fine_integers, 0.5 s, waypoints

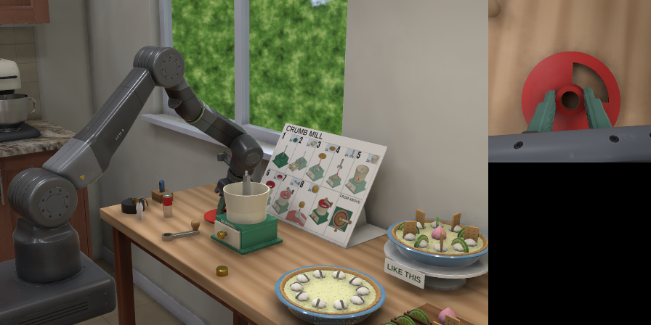R 647 111 888, -7 42 -91, 99 17 0, 34. Base. Camera -329 -1253 1500, 59 76 -26, 79 -61 0
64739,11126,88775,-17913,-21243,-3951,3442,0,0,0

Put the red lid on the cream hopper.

64722,11027,90720,-17908,-21339,-3955,2463,0,13,1
